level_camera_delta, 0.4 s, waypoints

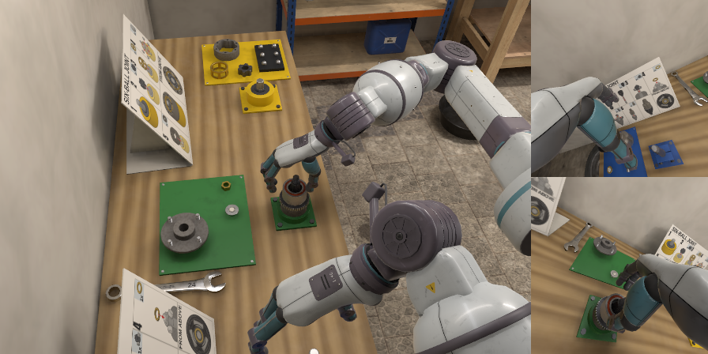R 73 950 799, -1 100 -1, -100 -1 9, 72, tips 22 12 153, 34 104 155, 9 104 155. L 64 698 312, 0 100 0, 96 0 30, 119, tips 21 14 152, 30 -130 154, 6 -130 154. Base. Camera 1876, 1 76 66, 100 -1 0

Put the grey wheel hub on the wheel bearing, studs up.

R416480450500495501488t500512499i500494499m500493498 L498499500500500500500 B500500500
